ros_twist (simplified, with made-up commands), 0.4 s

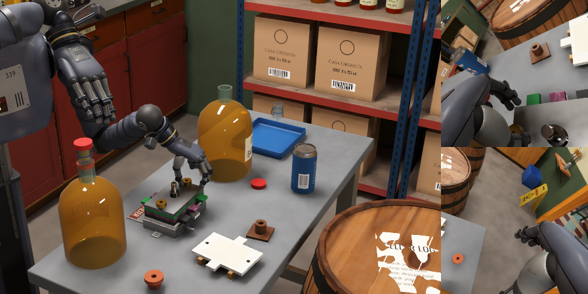R 492 33 459, 0 0 -100, 100 0 0, 96, tips 15 -12 123, 21 106 124, 4 106 125, -13 107 122, -28 104 102. L 399 373 96, 4 4 -100, -73 -68 -6, 42, tips 15 -15 125, 23 -72 125, 6 -72 126, -10 -41 65, -21 -39 59. Camera 1517 -562 987, -65 60 -47, 68 73 0

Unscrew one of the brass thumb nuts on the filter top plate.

right_twist: {linear: {x: 0.000, y: -0.001, z: 0.000}, angular: {x: 0.00, y: 0.00, z: 0.00}}
right_gripper: {position: 0.096}
right_thumb: {thumb_x: 0.000, thumb_y: 0.000, thumb_z: 0.000}
right_index: {index_x: 0.000, index_y: 0.000, index_z: 0.000}
right_middle: {middle_x: 0.000, middle_y: 0.000, middle_z: 0.000}
right_ring: {ring_x: 0.000, ring_y: 0.000, ring_z: 0.000}
right_little: {little_x: 0.000, little_y: 0.000, little_z: 0.000}
left_twist: {linear: {x: -0.006, y: 0.063, z: 0.002}, angular: {x: 0.01, y: -0.01, z: -0.14}}
left_gripper: {position: 0.031}
left_thumb: {thumb_x: -0.003, thumb_y: -0.011, thumb_z: -0.003}
left_index: {index_x: 0.000, index_y: 0.000, index_z: 0.000}
left_middle: {middle_x: 0.000, middle_y: 0.000, middle_z: 0.000}
left_ring: {ring_x: 0.000, ring_y: 0.003, ring_z: 0.002}
left_little: {little_x: 0.000, little_y: 0.000, little_z: 0.003}
